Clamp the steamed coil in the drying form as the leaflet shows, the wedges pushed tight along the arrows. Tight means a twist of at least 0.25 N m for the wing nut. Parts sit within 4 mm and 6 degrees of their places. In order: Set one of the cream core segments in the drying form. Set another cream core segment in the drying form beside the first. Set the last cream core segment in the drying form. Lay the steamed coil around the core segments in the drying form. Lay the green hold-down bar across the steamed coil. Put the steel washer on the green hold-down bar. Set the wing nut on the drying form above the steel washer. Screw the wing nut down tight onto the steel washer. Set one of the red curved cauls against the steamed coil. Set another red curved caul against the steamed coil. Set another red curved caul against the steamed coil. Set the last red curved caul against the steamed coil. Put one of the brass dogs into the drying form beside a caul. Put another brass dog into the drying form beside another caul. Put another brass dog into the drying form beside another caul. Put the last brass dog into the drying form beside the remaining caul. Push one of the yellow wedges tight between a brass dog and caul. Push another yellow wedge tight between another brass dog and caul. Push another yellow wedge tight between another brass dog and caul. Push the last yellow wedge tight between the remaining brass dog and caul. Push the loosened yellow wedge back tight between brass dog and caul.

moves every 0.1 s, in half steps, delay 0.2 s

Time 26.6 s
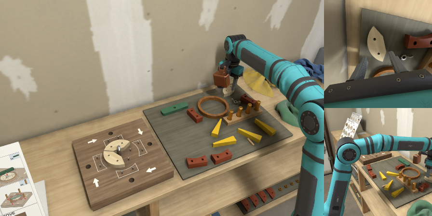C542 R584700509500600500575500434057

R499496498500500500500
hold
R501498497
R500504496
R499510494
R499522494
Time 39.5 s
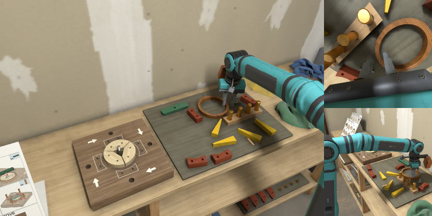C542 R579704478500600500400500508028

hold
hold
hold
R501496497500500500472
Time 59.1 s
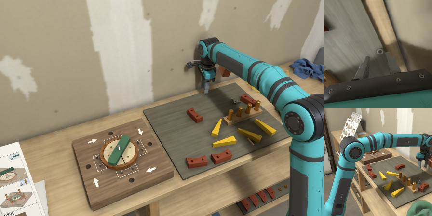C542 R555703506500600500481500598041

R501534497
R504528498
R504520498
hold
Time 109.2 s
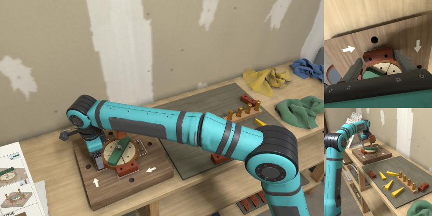C542 R441694395500600500457500590084

R555448501500482500500
R581468505500472500500
R614484507500460500500
R640492509500450500500
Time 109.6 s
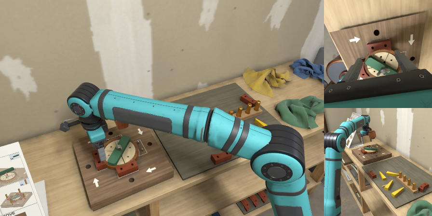C542 R445684395500600500453500588084

R658496509500442500500
R669496510500440500500
R671498509502438499500
R672498510502438499500
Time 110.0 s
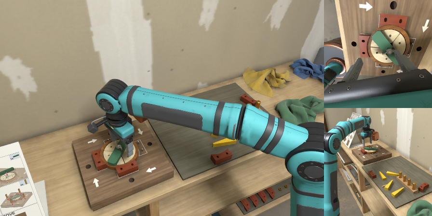C542 R469683397500600500428500570084

R671498509502438499500
R672496510502438499500
R672496510502438499500
R672500510502438499500
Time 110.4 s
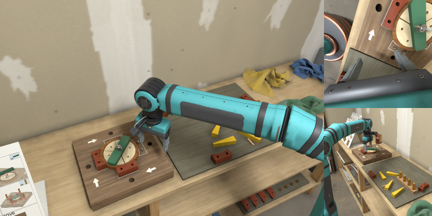C542 R497683399499600500408500540084

R671512509499438498500
R669528510499438498500
R665550510502438499500
R658566511502442499500
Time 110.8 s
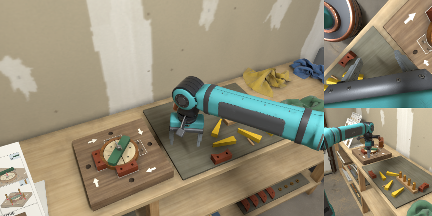C542 R526684401499600500400499505084

R641570506502448499500
R615562506502458499500
R583544504502470499500
R555524503502480499500
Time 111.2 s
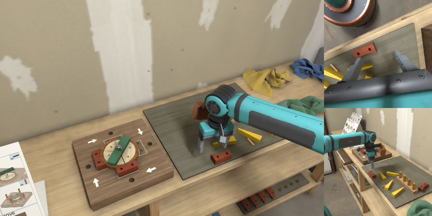C542 R551694403499600500404499473084

R530510501
hold
hold
hold
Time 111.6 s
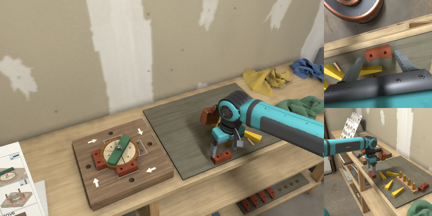C542 R560699404499600500408500462084

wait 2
R499504498
R497512499
R497528499
R500538500
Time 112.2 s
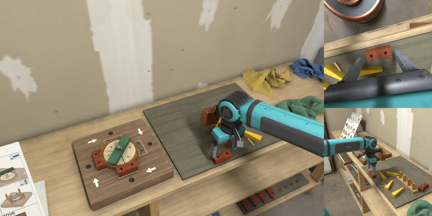C542 R560699404500600500408500462084

R502538499
R502528499
R501514497
hold
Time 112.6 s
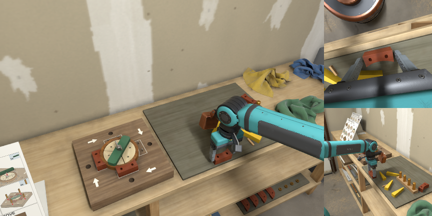C542 R560705404500600500408500462084

R501500497
hold
R500498500500500500460
R500498500500500500460
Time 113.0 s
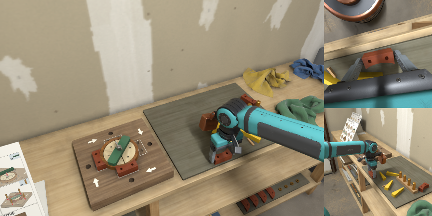C542 R560707404500600500408500462084

R501498497500500500460
R501498497500500500490
R501498497500500500490
R501498497500500500490
hold
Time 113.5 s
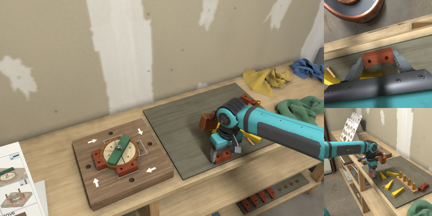C542 R560707404500600500408500462075

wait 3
R500488500
R500472500
R497444499500498500500
R491420500500492500500
R470398502500480500500
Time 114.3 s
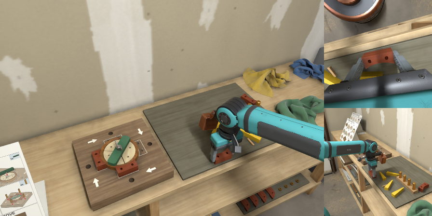C542 R560706404500600500408500462075

R445388506500468500500
R409394511500448500500
R379408515500430500500
R354436517500414500500
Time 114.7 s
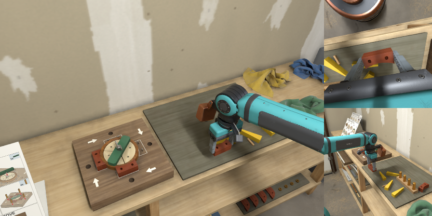C542 R557693404500600500410500456075

R337460519500404500500
R326482520500400500500
R324494521498398501500
R324500521498398501500
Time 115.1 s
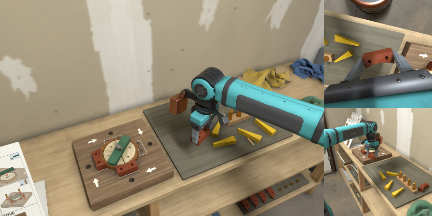C542 R538679407500600501435501424075

R327500522498398501500
R338500518500404500500
R356502518500416500500
R387514513501434502500
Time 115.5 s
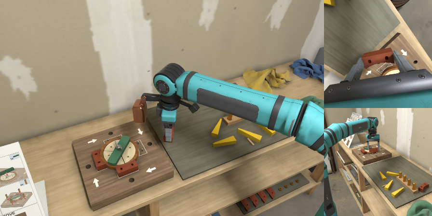C542 R505677411500600500495500400075

R417528509499452503500
R453548504499470503500
R478560500
R493556499500494500500
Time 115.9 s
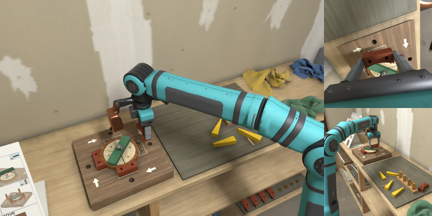C542 R484679414500600500537500407075

R499542498
R502524499
hold
hold
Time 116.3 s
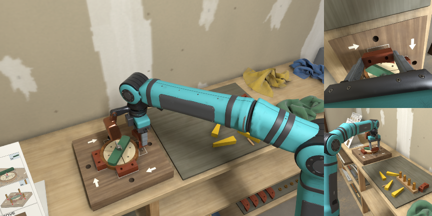C542 R480689414500600500543500410075

hold
hold
R501500497
R498506496
R498512496
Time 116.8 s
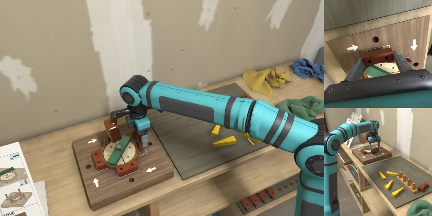C542 R481690414500600500543500410075

R498516496
R499520498
R500520496
R500522496
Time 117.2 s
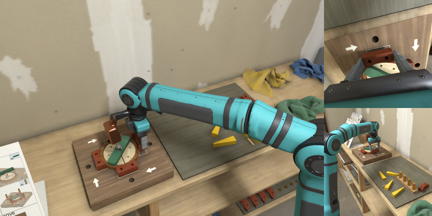C542 R480693414500600500543500410075

R500520496
R499516498
R500512500
R502506499
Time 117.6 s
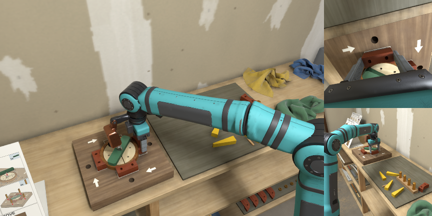C542 R480697413500600500543500410075

hold
hold
hold
hold
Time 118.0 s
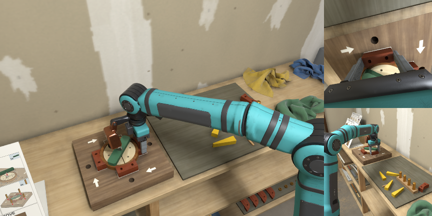C542 R479699413500600500543500410075

hold
hold
R504496498
hold
hold
R502496499500500500510
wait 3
R504492498
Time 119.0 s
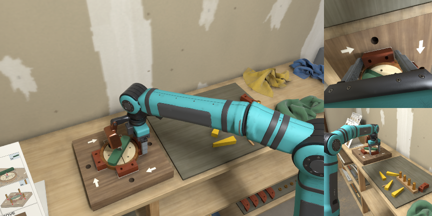C542 R480698414500600500543500410085

R503482496
R504460498
R501434497
R508420503
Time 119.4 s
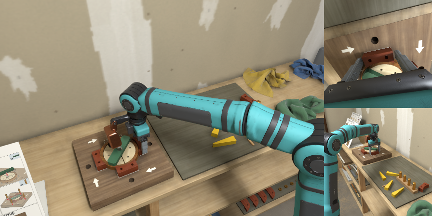C542 R480698414500600500543500410085

R520422508501504502500
R541440522500512500500
R566462536500520500500
R592480552500528500460
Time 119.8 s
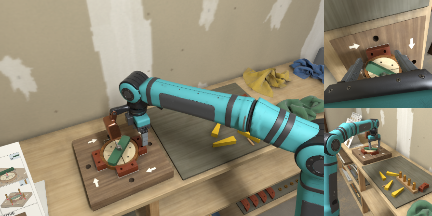C542 R480687414500600500543500410085

R618492567500536500460
R636496576500540500460
R647498584502544499474
R651498584502544499500
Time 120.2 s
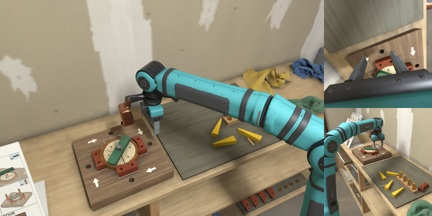C542 R493682422500600500529500404061

R654496585502546499500
R654496585502546499500
R653498588502546499500
R653498588502546499500
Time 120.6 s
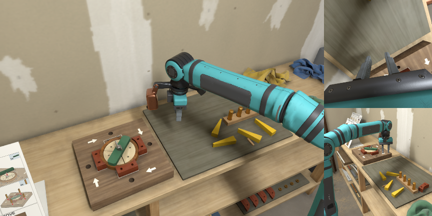C542 R521682438499600500501500400035

R653498588502546499500
R652498586501546497500
R654496585501546497500
R653498588501546497500
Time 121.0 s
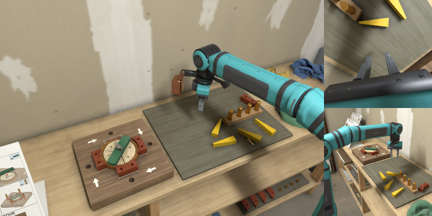C542 R546682453499600500474500403035

R653498588502546499500
R653498588502546499500
R653498588502546499500
R650500585502544499500
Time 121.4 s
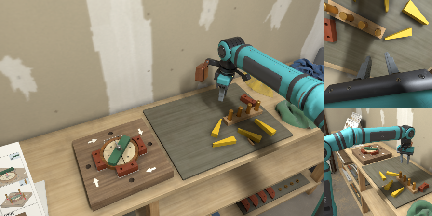C542 R567682465500600500453500412035

R641506581499542498500
R624520571499536498500
R602540558501530497500
R574560543501522497500
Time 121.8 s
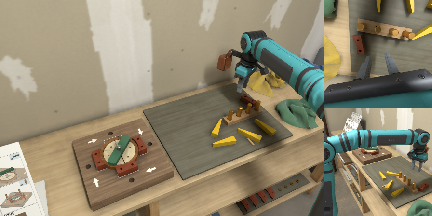C542 R595683481499600500430499429035

R547572525
R524570512502506499500
R509554504502502499500
R503532501
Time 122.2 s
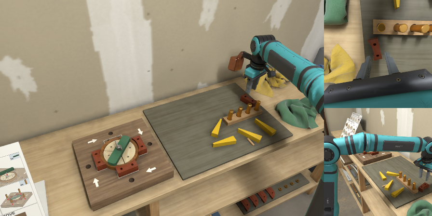C542 R606691488500600500422499438035

hold
hold
R499500498
hold
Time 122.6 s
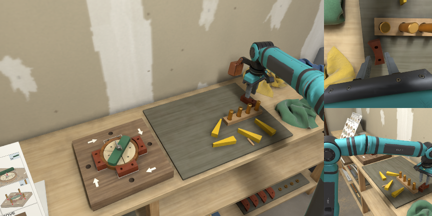C542 R608699489500600500421500439035

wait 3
R499498498
hold
hold
R499504498
R499510498
R499522498
R499530498
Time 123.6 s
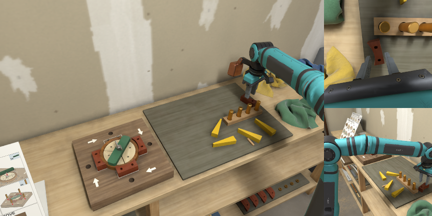C542 R607699489500600500421500439035

R501530497
R501522497
R501512497
hold
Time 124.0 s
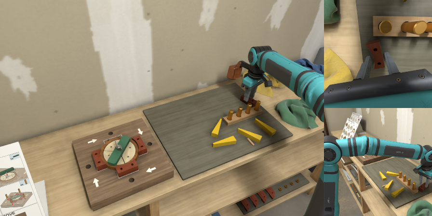C542 R607704489500600500421500439035

hold
hold
R499496498500500500465
hold
hold
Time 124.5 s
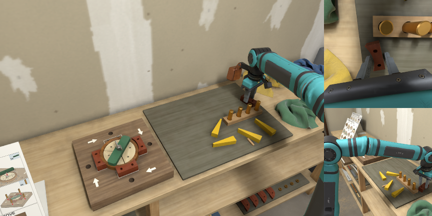C542 R607705489500600500421500439035

hold
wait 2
R502486499
R502472499
R502442499
